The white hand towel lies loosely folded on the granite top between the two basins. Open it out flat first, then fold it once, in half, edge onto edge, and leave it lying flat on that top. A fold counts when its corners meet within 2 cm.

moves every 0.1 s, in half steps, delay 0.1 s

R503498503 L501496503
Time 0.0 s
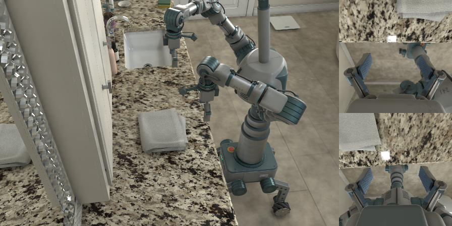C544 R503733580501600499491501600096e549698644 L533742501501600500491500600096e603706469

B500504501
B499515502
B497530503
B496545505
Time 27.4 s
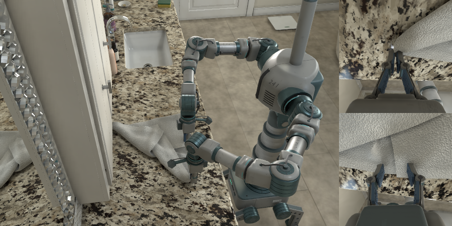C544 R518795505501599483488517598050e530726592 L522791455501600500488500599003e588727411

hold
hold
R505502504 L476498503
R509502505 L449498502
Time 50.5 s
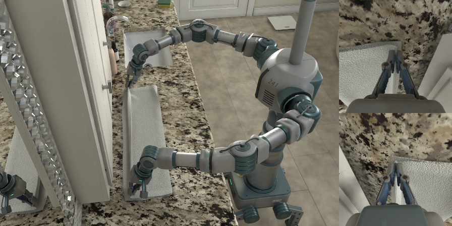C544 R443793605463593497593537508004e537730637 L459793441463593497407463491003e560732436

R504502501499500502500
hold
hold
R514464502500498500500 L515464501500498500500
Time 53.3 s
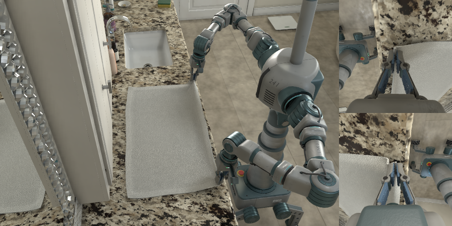C544 R532790616485599498598515512004e587731683 L549789452486599498402486488003e619730401

hold
hold
hold
hold
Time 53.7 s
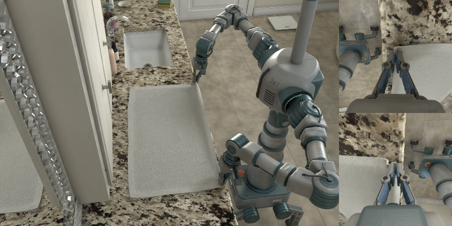C544 R534791617485599498598515512004e587731683 L551791452486599498402486488003e619730401

hold
hold
R469488498501504492500 L466484495501504492500
R438476497501508485500 L431468492502508486500e425460518
R420462495501508492500 L414452493501508490500
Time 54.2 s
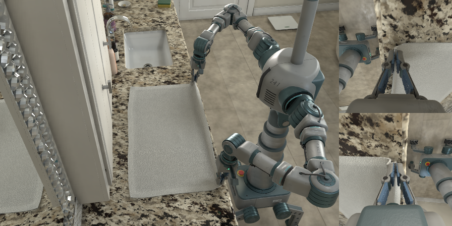C544 R527789616491600499599509509004e580729680 L544788451492600500401492491003e611726403

R422450494501504503500e450464471 L416440492499504502500
R434440495499502508500 L427430493499502508500
R440434497500500513500 L428428494498500512500
R436436496500500513500 L427428493498500512500
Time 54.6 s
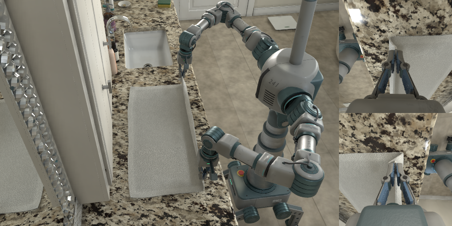C544 R512778615487599499599513507004e572722675 L526775449488599500401488493003e600719407

R432442495501500511500 L423430492498500512500e456468526
R428448494500500513500 L416438492498500512500e453470529
R427456493499500515500 L415450491498500514500e450474532
R418472494499500516500 L408474491499500516500
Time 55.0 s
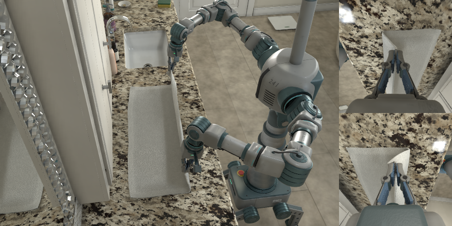C544 R496767613480598498598520507004e565717669 L508762448481598499402481493003e591713413

R414492493499500516500 L404496490498500518500
R414516493499502516500 L404520490498500518500
R418532494499502516500 L407536489499500516500
R426544495499500515500e466512470 L415552489498500514500
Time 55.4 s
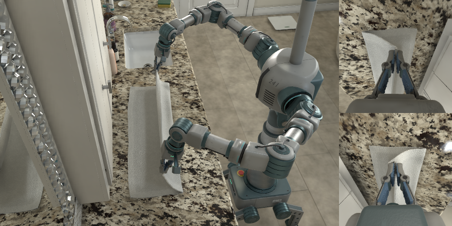C544 R477770611470595497595530506004e557718662 L487765446470596499405470493003e579715419

R434552495500500513500 L423562492498500512500
R441562495501500511500 L431572492498500512500
R447568495501500511500 L442578492499498510500
R458564499 L454576493
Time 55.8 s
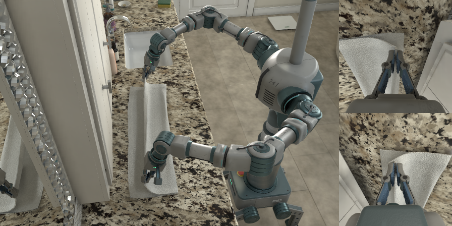C544 R463783609464593497593536506004e550722656 L471780444464593498407464493003e569722426

R471554499 L466568493
R481544500 L478556495
R489536501 L489542496e478520522
R497520501 L497524497e487514515
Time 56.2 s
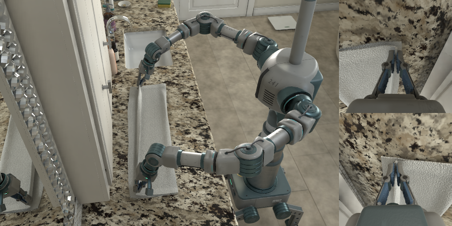C544 R458793609463593497592538506004e546727652 L465793443463593498407463493003e564729431

Le493508508
R504500501
hold
R502500501500500500523 L503498499500500500524
